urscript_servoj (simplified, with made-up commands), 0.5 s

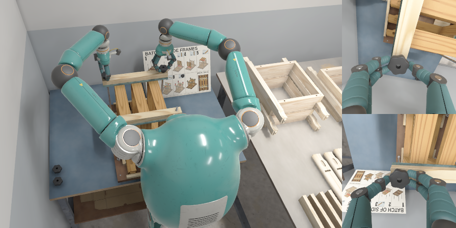R joints 117 32 -91 65 116 -88 -42, 520 -19 373, 0 0 -100, -11 99 0, 34, tips 0 -26 145, 12 25 146, -12 26 146. L joints 115 66 -100 82 115 -85 45, 518 268 371, 0 0 -100, -99 -17 0, 35, tips 0 26 145, 12 -26 146, -12 -25 146. Torso joints 486. Base. Camera -585 288 1360, 62 -21 -76, -24 -97 7
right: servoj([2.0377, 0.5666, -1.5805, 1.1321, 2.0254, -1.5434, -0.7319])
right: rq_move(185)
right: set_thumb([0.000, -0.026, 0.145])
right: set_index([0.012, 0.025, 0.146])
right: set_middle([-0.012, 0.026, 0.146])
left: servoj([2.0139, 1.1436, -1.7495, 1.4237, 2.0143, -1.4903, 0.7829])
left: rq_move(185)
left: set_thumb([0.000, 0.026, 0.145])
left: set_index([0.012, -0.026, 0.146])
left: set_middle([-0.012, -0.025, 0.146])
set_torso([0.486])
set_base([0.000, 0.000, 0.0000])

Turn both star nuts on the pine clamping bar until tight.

right: servoj([2.1105, 0.5557, -1.7213, 1.1179, 2.1483, -1.4794, 0.4109])
right: rq_move(215)
right: set_thumb([0.000, -0.003, 0.136])
right: set_index([0.012, 0.007, 0.140])
right: set_middle([-0.012, 0.007, 0.140])
left: servoj([1.9408, 1.1446, -1.6244, 1.4116, 1.9561, -1.5479, -0.3954])
left: rq_move(215)
left: set_thumb([0.000, 0.001, 0.135])
left: set_index([0.012, -0.008, 0.141])
left: set_middle([-0.012, -0.008, 0.141])
